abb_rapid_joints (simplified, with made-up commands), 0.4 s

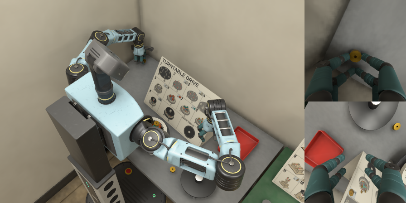R joints 119 80 -125 130 -91 81 93, 363 -295 151, 0 0 -100, -71 70 0, 46, tips 19 -31 131, 19 31 131, -19 31 131, -19 -31 131. L joints 84 40 -118 46 108 -60 36, 591 412 16, 7 4 -100, -85 -52 -8, 21, tips 19 19 130, 19 -19 130, -19 -6 126, -19 6 126. Torso joints 671. Base. Camera -288 -620 1310, 42 45 -79, 70 -71 -4
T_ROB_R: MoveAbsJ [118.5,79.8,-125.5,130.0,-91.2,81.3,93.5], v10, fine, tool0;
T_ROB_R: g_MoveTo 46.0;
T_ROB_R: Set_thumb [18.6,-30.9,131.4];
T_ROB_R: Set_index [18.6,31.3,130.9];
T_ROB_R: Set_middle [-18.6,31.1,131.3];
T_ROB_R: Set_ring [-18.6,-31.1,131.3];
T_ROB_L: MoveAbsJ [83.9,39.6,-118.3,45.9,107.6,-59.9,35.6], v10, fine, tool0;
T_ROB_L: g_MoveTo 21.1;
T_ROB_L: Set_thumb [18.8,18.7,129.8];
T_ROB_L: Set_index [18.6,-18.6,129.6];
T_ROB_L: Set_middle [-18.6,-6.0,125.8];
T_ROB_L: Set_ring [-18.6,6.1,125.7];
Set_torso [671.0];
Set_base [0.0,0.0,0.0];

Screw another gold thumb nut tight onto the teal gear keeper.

T_ROB_R: g_MoveTo 45.9;
T_ROB_R: Set_index [18.6,31.0,130.9];
T_ROB_R: Set_middle [-18.6,30.7,131.0];
T_ROB_R: Set_ring [-18.6,-30.7,131.0];
T_ROB_L: MoveAbsJ [84.5,39.9,-118.3,46.6,107.4,-60.2,35.9], v10, fine, tool0;
T_ROB_L: g_MoveTo 6.0;
T_ROB_L: Set_thumb [18.8,4.6,124.9];
T_ROB_L: Set_index [18.6,2.4,122.1];
T_ROB_L: Set_middle [-18.6,1.4,122.5];
T_ROB_L: Set_ring [-18.6,-1.1,122.4];
Set_base [-0.1,0.0,0.0];
